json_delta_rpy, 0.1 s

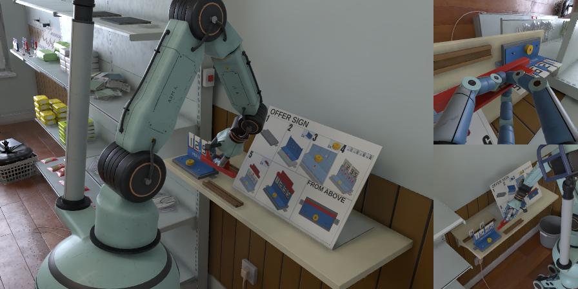R 365 187 966, 2 65 -76, 52 64 57, 0, tips 0 -6 145, 5 3 146, -10 7 146. Base. Camera -404 -780 1527, 57 72 -38, 79 -61 3

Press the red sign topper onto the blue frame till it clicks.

{"arm": {"position": {"x": 6.6, "y": 21.5, "z": 9.8}, "rotation": {"roll": 0.4, "pitch": 0.0, "yaw": -0.5}, "grip": 0.22}}
